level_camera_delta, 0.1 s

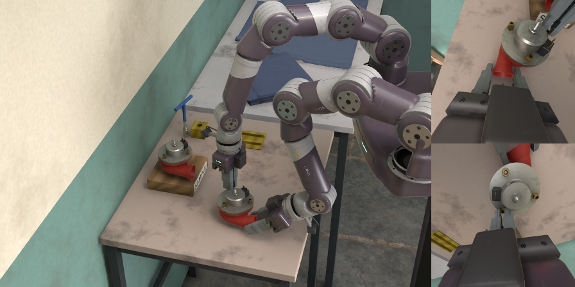R 7 1186 1438, 1 100 0, -57 0 -82, 8. L 69 1242 1337, -74 61 27, 35 0 94, 46. Base. Camera 1269, -2 59 81, 100 3 0

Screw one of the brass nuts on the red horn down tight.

R503501503499550501492 L500501499500500500492 B500500500
